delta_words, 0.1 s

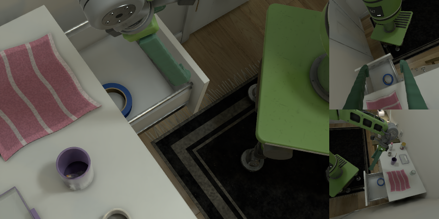R 65 735 455, 32 89 33, 34 21 -91, 127. Camera 1755, 7 92 39, 100 -8 0

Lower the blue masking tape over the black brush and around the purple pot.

R left 9 down 16 away 11 tipnear 4 cw 14
